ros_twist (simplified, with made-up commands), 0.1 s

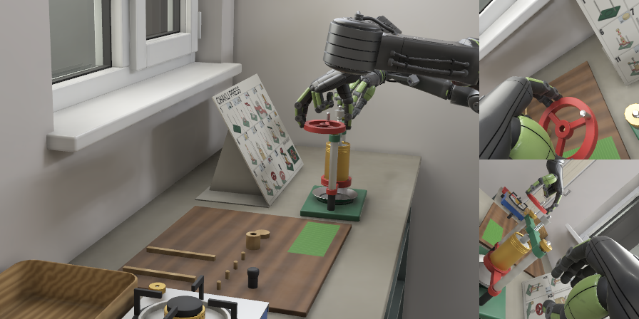R 554 -132 207, 11 59 -80, -15 80 58, 30, tips 15 25 124, 21 69 125, 4 70 125, -12 70 122, -28 72 109. L 431 217 246, 1 0 -100, -88 -47 -1, 82, tips 15 0 124, 25 -97 125, 6 -97 125, -10 -42 56, -22 -42 51. Base. Camera -393 1657 588, 57 -78 -25, -80 -60 2

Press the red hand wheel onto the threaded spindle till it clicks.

right_twist: {linear: {x: 0.000, y: 0.000, z: 0.000}, angular: {x: 0.00, y: 0.00, z: 0.00}}
right_gripper: {position: 0.030}
right_thumb: {thumb_x: 0.000, thumb_y: 0.000, thumb_z: 0.000}
right_index: {index_x: 0.000, index_y: 0.000, index_z: 0.000}
right_middle: {middle_x: 0.000, middle_y: 0.000, middle_z: 0.000}
right_ring: {ring_x: 0.000, ring_y: 0.000, ring_z: 0.000}
right_little: {little_x: 0.000, little_y: 0.000, little_z: 0.000}
left_twist: {linear: {x: 0.081, y: -0.234, z: 0.128}, angular: {x: 0.00, y: 0.00, z: 0.00}}
left_gripper: {position: 0.067}
left_thumb: {thumb_x: 0.000, thumb_y: 0.000, thumb_z: 0.000}
left_index: {index_x: 0.000, index_y: 0.000, index_z: 0.000}
left_middle: {middle_x: 0.000, middle_y: 0.000, middle_z: 0.000}
left_ring: {ring_x: 0.000, ring_y: 0.000, ring_z: 0.000}
left_little: {little_x: 0.000, little_y: 0.000, little_z: 0.000}
cmd_vel: {linear: {x: 0.000, y: 0.000}, angular: {z: 0.00}}
